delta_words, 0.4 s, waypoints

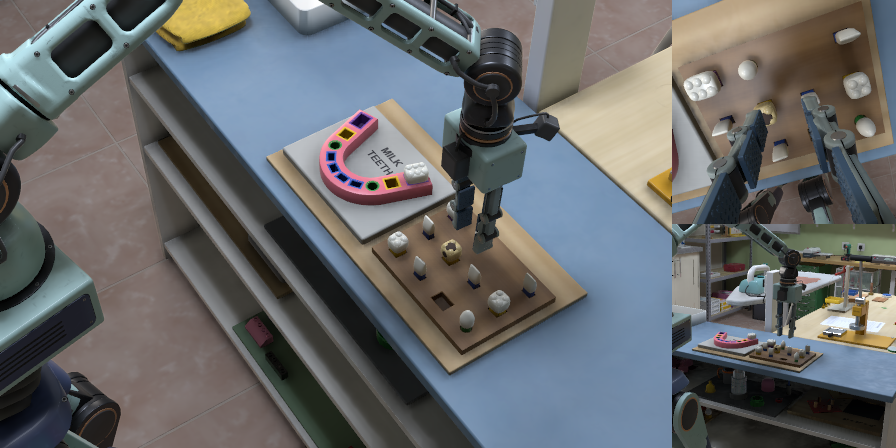R 161 1130 970, -1 100 1, 49 1 -87, 36. Base. Camera 1239, -1 76 65, 100 2 0

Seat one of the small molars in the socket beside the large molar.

R right 33 down 20 near 73 ccw 8 tipright 1 B500500500
